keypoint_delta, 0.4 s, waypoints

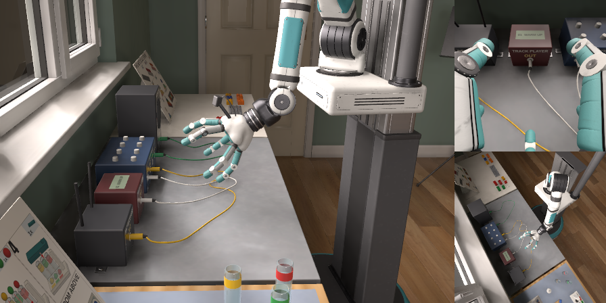R -60 444 1180, -81 59 -3, 45 66 61, 150, tips 0 -83 147, 79 -25 147, 49 67 147, -49 67 147, -79 -25 147. Base. Camera 1357, 0 35 94, 100 -1 0

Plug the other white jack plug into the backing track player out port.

R500500500496495495503505505t500493500i506498499m504505499r496505499l494498499 B500500500
